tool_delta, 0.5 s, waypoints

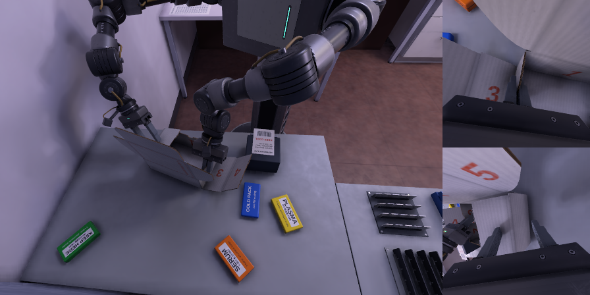R -288 611 465, 38 84 -38, -84 49 24, 64. L -85 665 345, -21 84 -50, -92 0 39, 3. Base. Camera 701, -4 82 57, 100 5 0

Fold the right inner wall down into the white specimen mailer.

R495500547457508498472 L498502508500505500497 B500500500
